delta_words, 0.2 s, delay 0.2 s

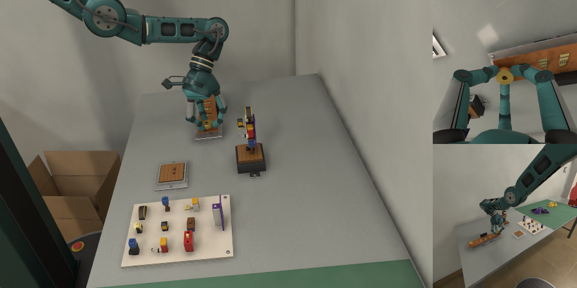R -99 579 912, 0 100 -1, 67 0 74, 25, tips 0 -20 152, 17 10 152, -19 11 152. Base. Camera 622, -7 58 81, 99 12 0

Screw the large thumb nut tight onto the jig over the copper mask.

R right 1 up 1 near 1 tipaway 1 cw 53 close 15t500516493i479488488m520488489 B500500500
